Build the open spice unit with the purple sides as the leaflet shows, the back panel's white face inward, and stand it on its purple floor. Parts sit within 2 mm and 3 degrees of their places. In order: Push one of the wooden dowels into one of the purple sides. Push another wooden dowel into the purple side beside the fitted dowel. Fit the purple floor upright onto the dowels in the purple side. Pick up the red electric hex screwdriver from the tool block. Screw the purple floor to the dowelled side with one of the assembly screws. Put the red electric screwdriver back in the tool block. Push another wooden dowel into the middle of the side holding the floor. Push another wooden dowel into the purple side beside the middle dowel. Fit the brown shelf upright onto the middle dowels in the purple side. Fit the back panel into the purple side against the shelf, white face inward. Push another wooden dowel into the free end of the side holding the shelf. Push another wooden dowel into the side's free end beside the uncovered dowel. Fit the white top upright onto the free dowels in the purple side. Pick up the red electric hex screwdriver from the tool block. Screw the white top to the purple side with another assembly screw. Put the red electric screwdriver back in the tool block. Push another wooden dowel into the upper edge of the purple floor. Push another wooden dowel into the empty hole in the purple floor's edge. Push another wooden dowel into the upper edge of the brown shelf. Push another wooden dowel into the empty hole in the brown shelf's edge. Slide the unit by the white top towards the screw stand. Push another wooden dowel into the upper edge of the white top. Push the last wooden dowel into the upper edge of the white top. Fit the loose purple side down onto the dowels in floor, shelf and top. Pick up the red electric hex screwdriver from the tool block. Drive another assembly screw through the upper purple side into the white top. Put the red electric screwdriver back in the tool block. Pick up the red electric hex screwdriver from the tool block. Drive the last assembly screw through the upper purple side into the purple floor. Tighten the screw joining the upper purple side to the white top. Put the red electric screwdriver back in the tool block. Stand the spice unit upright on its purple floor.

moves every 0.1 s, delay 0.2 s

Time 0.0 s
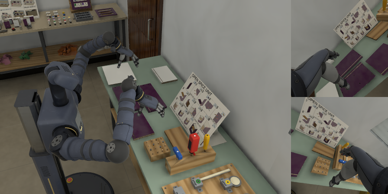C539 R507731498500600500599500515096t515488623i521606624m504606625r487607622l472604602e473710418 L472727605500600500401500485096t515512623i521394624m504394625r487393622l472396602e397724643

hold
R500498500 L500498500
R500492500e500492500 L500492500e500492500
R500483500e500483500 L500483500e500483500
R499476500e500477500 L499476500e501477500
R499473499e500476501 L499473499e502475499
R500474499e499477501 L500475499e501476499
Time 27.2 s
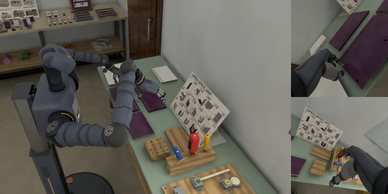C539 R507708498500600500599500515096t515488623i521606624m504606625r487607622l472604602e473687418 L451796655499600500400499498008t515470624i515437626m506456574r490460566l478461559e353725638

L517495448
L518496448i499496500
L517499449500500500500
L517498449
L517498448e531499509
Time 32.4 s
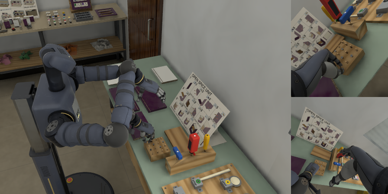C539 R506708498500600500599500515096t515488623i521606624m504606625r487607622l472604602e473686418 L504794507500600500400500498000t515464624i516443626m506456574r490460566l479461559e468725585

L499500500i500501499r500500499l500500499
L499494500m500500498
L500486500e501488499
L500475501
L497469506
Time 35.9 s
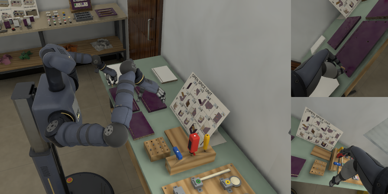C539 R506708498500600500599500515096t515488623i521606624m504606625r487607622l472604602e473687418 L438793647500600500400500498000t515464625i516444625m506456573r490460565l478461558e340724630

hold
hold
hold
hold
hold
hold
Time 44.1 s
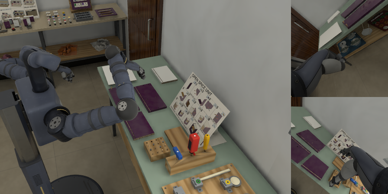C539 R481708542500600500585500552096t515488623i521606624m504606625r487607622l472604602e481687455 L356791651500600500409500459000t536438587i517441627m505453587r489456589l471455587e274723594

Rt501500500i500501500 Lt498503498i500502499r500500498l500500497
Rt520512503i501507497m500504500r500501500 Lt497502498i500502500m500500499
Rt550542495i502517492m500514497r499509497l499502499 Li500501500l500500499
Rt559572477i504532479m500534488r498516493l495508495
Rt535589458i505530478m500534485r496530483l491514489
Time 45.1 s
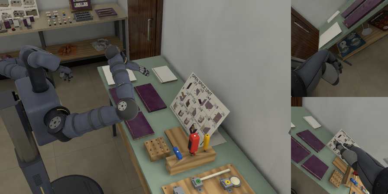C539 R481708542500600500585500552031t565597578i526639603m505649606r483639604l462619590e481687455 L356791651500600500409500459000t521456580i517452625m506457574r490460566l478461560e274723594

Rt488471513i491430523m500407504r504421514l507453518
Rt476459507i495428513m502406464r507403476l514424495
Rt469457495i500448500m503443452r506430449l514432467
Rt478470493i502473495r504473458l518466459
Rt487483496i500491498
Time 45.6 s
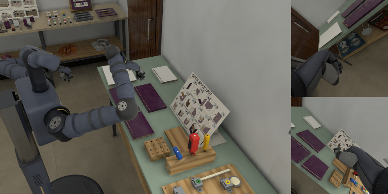C539 R481708542500600500585500552000t546576589i516575629m504561611r487567613l460572604e481687455 L356791651500600500409500459000t521456580i517452625m506457574r490460566l478461560e274723594

Rt493497496i500497499m500500494r500500494l501499491
Rt497499498m500500496l500501495
Rt498500498 L501499501
L503499502501501501500
L506498504501502502500
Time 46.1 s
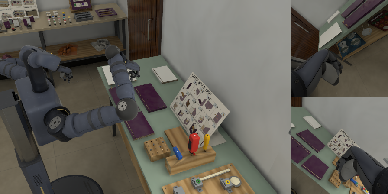C539 R481708542500600500585500552000t523545582i517548625m506544575r490540567l478538562e481687455 L356791651500600500409500459000t521456580i517452625m506457574r490460566l478461560e274723594

Rt499500499 L509497506501503503500
L512496508502504505500
L516495509503505505500
L521494510504505506500
L525493510505506506500
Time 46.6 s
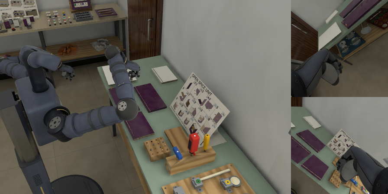C539 R481708542500600500585500552000t521544581i517547624m506544574r490540566l478539560e481687455 L359790654496600502407497463000t521456580i517452625m506457574r490460566l478461560e277722599

Re500500500 L530493510505507506500e524493529
L536493510505507506500e530493531
L541493508505507506500e534498532
L546493506506507505500e536502530
L551494502506507504500e540504530
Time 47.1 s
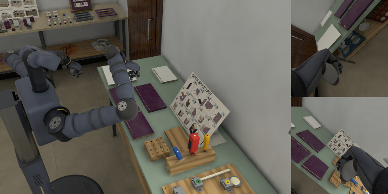C539 R481708542500600500585500552000t521544580i517547624m506544574r490540566l478539560e481687455 L373786660485598511404489474000t521456580i517452625m506457574r490460566l478461560e288719614

L556494498506507504500
L561494494506506502500
Re500500499 L564496488506506500500e550513523
L565497482505505499500e553517519
L565499476503504498500e554522514
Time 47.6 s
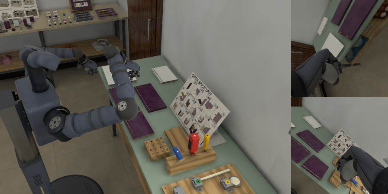C539 R481708542500600500585500552000t521544580i517547624m506544574r490540566l478539560e481687455 L402783661480595523403483484000t521456580i517452625m506457574r490460566l478461560e311721630

L566496471502503496500e555524509
L564499465501502495500e554526504
L562499461499501494500e554527499
L558499458497499493500e552528494
L554499456496498493500e550531488
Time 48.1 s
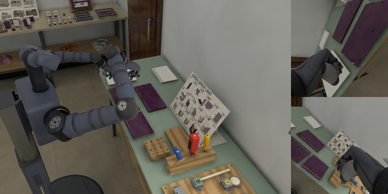C539 R481708542500600500585500552000t521544580i517547624m506544574r490540566l478539560e481686455 L434782650485594529401487490000t521456580i517452625m506457574r490460566l478461560e341733637

L549499455495497493500e547533483
L544499454493496493500e543533479
L539499454492495493500e540529477
L534499456491494494500e536528474
L529499458490494495500e532527472
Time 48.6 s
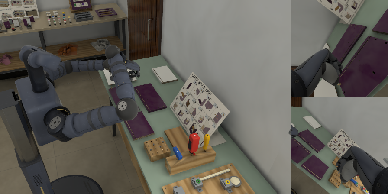C539 R481708542500600500585500552000t521544580i517547624m506544574r490540566l478539560e481686455 L467781625497598520401500487000t521456580i517452625m506457574r490460566l478461560e367749630

L525500461490494496500e529525471
L521500464490493497500e525523471
L517501468491493498500e521520471
L514501471491494498500e518517473
L511501474492494499500e515514476
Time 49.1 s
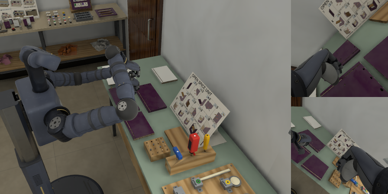C539 R481708542500600500585500552000t521544580i517547624m506544574r490540566l478539560e481687455 L481781604504600504403504476000t521456580i517452625m506457574r490460566l478461560e385763616

L509501478493495499500e512512478
L507501482494496500500e509510481
L505501486494496500500e507507485
L503501490496497500500e505505490
L502500494e503503494
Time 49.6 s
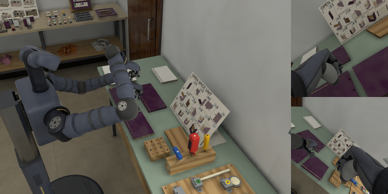C539 R481708541500600500585500552000t521544580i517547624m506544574r490540566l478539560e481686455 L489782588506599488407501464000t521456580i517452625m506457574r490460566l478461560e393770603

L501500498499500500500
L500500500
L499500500500500500500
hold
L500500500
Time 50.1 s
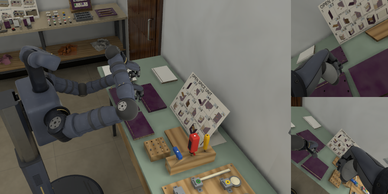C539 R481708541500600500585500552000t521544580i517547624m506544574r490540566l478539560e481687455 L490782585507598484408500462000t521456580i517452625m506457574r490460566l478461560e394772600

R499500500
R498502501501499502500
R495504504501497504500
R491507506502496507500e502504499
R487509508503494510500e502505497
R483510509505493513500e503508496
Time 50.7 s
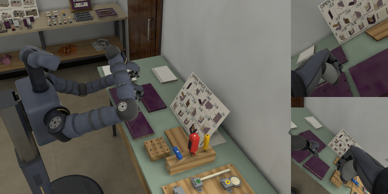C539 R480709542497600501584502554000t521544580i517547624m506544574r490540566l478539560e482687455 L490782585507598484408500461000t521456580i517452625m506457574r490460566l478461560e394772600

R479511510506492515500e503509496
R475510511507492518500e504511496
R472508512509491521500e504512495
R469503513511491524500e504513494
R467498513512492527500e504515494
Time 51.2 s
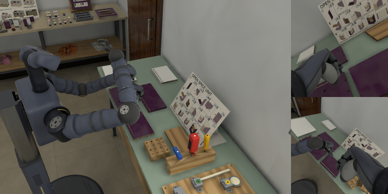C539 R469714547472596507574517565000t521544580i517547624m506544574r490540566l478539560e483691454 L490782585507598484408500462000t521456580i517452625m506457574r490460566l478461560e394772600

R467492513513494530500e504516494
R469485512515496533500e504518492
R474477512516498535500e504519491
R481470511517500537500e503519491
R491464510517504539500e503522490
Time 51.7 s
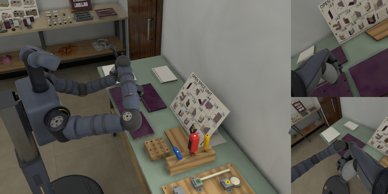C539 R450710555427566520551533579000t521544580i517547624m506544574r490540566l478539560e485699450 L490782585507598484408500462000t521456580i517452625m506457574r490460566l478461560e394772600

R504460510517508541500e502522489
R519459509516511543500e501521488
R535463508514514544500e500520487
R551469506512518545500e499521487
R565481504508522546500e499524488
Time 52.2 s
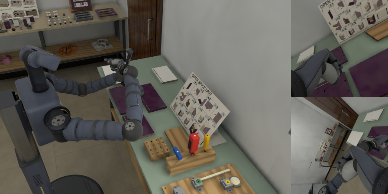C539 R448688561408493538533538586000t521544580i517547624m506544574r490540566l478539560e487710445 L490782585507598484408500462000t521456580i517452625m506457574r490460566l478461560e394772600

R576496501505524546500e498522487 Le498497499
R582512496502525546500e497519486
R584532492497526546500
R582550487493527545500
R575566482489527544500e495518487
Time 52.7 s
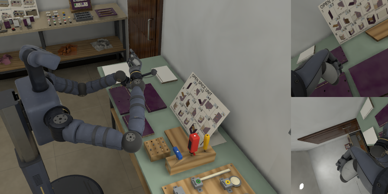C539 R480678564456432559529551581000t521544580i517547624m506544574r490540566l478539560e486720438 L490782585507598484408500462000t521456580i517452625m506457574r490460566l478461560e394772600

R563581476486525543500e494518487
R548591470483523542500e493515485
R532594465481521541500e493513487
R518594463480518540500e494512490
R510583467480516538500e498510499
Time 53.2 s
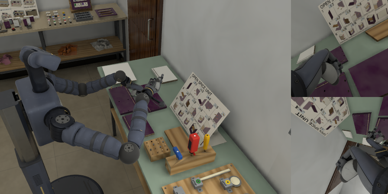C539 R526717553550451571504584554000t521544580i517547624m506544574r490540566l478539560e483729431 L490782585507598484408500462000t521456580i517452625m506457574r490460566l478461560e394772600

R508567475482515536500e502510509
R504552483485514534500e505510517
R497543487487512532500e505511519
R490536489488508530500e505509519
R484529491489506529500e504508518
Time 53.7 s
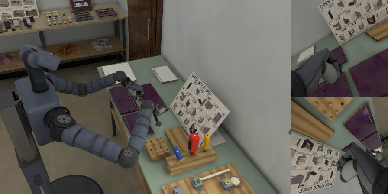C539 R533761537580522556456585529000t521544580i517547624m506544574r490540566l478539560e482736431 L490782585507598484408500461000t521456580i517452625m506457574r490460566l478461560e394772600

R481523492490504527500e503508517
R479518494492502524500e502507514
R479514495493500522500e502506513
R480509496494499519500e501506512
R482506497495499516500e501505510
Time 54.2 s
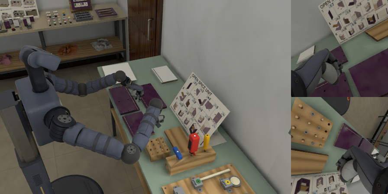C539 R524778532561569540421558521000t521544580i517547624m506544574r490540566l478539560e484740440 L490782585507598484408500461000t521456580i517452625m506457574r490460566l478461560e394772600

R485504497496499513500e501504509
R489502497497499510500
R492501499499499507500
R495501499499499504500
hold
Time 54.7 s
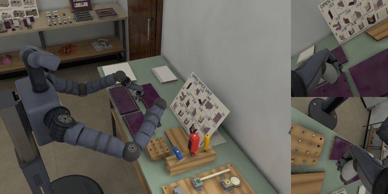C539 R514782529538586534407535515000t521544580i517547624m506543574r490540566l478539560e484743445 L490782585507598484408500461000t521456580i517452625m506457574r490460566l478461560e394772600

hold
hold
R500520501 L500520500e492504503
R500539501 L500538500e486511501
R500541500500501500500 L499541501
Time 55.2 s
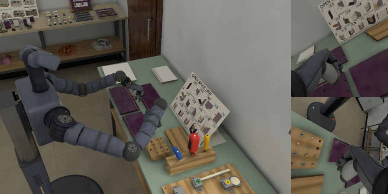C539 R513782529535588533406532514000t521544580i517547624m506543574r490540566l478539560e484743446 L490783585507598484408500462000t521456580i517452625m506457574r490460566l478461560e394772600

R501529500 L500530500
R500516500 L500516499
hold
hold
hold
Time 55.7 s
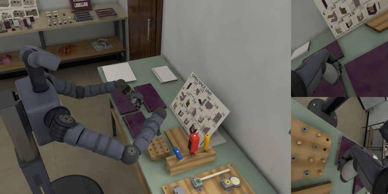C539 R513799529535588533406532515000t521544580i517547624m506543574r490540566l478539560e482749446 L490799585507598484408500462000t521456580i517452625m506457574r490460566l478461560e389777599

hold
R499505501500499500500 L498506502
R498511502 L497512504500499500500
R498515502 L498515504
R500515502 L500515501
R500512500 L500512500
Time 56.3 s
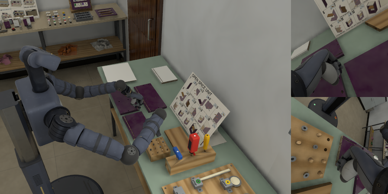C539 R513801530535588533406532514000t521544580i517547624m506543574r490540566l478539560e482750446 L489801586507598484408500461000t521456580i517452625m506457574r490460566l478461560e388778599

R500507500 L500507499
R499503502 L500503497
R498501505 L501501495
R497500507 L502500494
R497500507 L503500495
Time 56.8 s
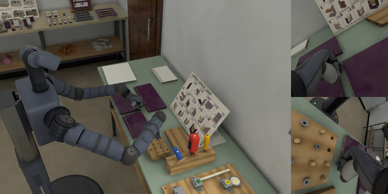C539 R513806531535588533406532514000t521544580i518546624m506543574r490540566l478539560e481752447 L489806586507598484408500461000t521456580i517452625m506457574r490460566l478461560e386779598

R497500506 L503500495
R497499507i499503501 L502500494
hold
hold
R498496505i499506502 L501498494
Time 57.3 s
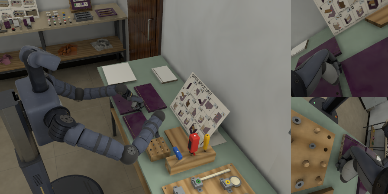C539 R512806532535588532406532514000t521543580i518542622m506543574r490540566l478539560e481753449 L490806585507599485408500460000t521456580i517452625m506457574r490460566l478461560e387779597

R497494505i499508503 L501496494
R497492505i498509503 L501494494
R497491505i498509503 L501492494
R496489505i498510503 L500490494
R495488505i498510503 L500489494i500503499
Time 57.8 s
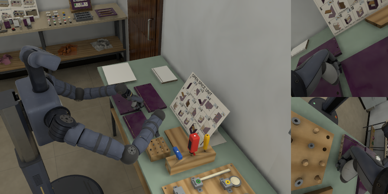C539 R512805532535588532406532514000t521543581i518542622m506543574r490540566l478539560e481752449 L490805585506599485408500460000t521456580i517450625m506457574r490460566l478461560e388779597

R495486504i498511504 L499487493
R494485504 L499486493
R492483503i497513504 L497484492i501504499
R491481502i496518505 L495481492
R490479502 L494480491
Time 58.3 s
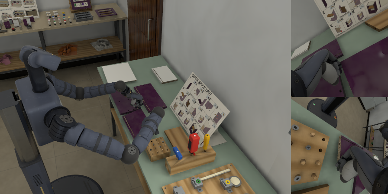C539 R510799532535588532406532514000t521544580i518542622m506543574r490540566l478539560e482751448 L489799584506599485408500460000t521456580i517450625m506457574r490460566l478461560e388778598

R489479502i496518505 L493481490i501504499
R488481502 L492482489i501505498
R487482502 L491482489
R485482502i497516504 L490483488
R484483501 L489484487i501504499
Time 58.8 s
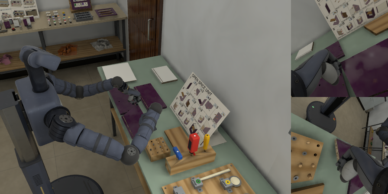C539 R507791530535588532406532514000t521544580i517546624m506543574r490540566l478539560e482748444 L485791583507599485408500460000t521456580i517451625m506457574r490460566l478461560e388777599

R483484500e501493493 L488485487e499498504
R482485500i496518504 L487486487i501503499
R482486500 L486487486i501503499
R481487500 L486488486
R481489499i495520504 L486490486
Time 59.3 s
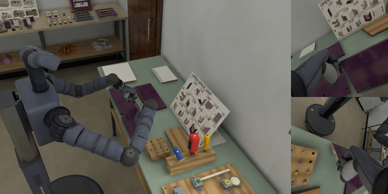C539 R499783527535588532406532514000t521544580i518547624m506543574r490540566l478539560e482745439 L478783580507599485409500460000t521456580i517451625m506457574r490460566l478461560e387776602

R480490499i495521505 L485491485
R480492499i495521504 L483493485i501506498
R479493499i496515504 L483494485
R479494499502499501500 L483496485i501507497
R479495499i497514503 L484497485i501508497
